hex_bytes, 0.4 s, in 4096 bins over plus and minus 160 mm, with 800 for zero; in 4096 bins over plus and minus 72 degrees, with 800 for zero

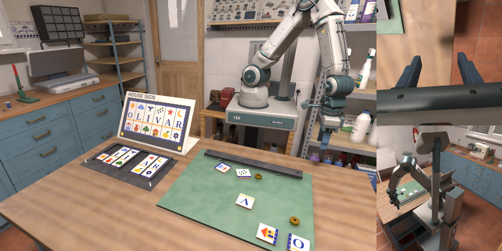R 510 420 693, 0 100 0, 38 0 93, 57. Base. Camera 531, -1 43 90, 100 3 0

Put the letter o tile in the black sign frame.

80080B7F88008008007BC88B7FB78B
